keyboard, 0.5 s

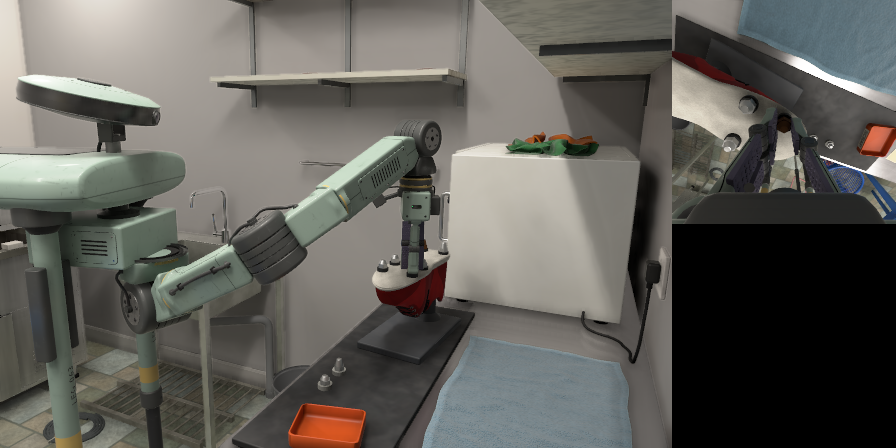R 155 287 986, 0 100 1, -8 1 -100, 17. Base. Camera 1406, 0 21 98, 100 0 0

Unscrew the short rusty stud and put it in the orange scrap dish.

> q32 z10
